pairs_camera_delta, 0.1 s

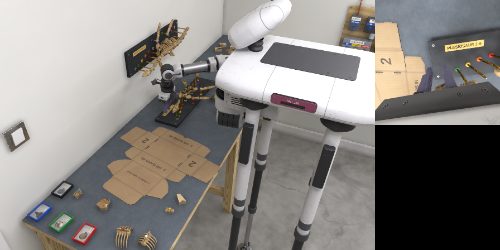R -111 -85 1741, -6 77 63, 37 -57 73, 25. Base. Camera 1062, -1 -80 -60

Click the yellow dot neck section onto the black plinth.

position x=-10 y=+40 z=-51 rotation rx=-0.8 ry=-0.3 rz=-0.9
